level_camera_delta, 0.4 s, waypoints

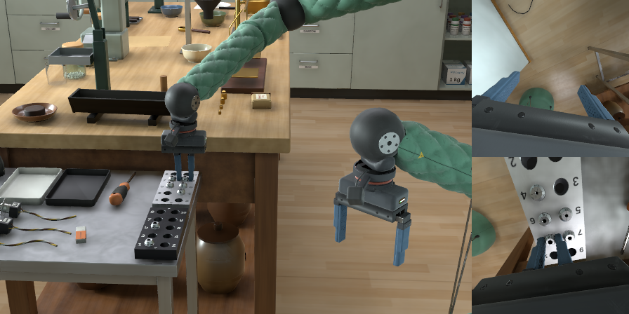R -137 759 1688, 0 100 0, -100 0 7, 20. L 229 622 1081, 0 100 0, -73 0 69, 110. Camera 797, 0 39 92, 100 1 0

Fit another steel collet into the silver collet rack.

R500501500499500500515 L500500500500500500500
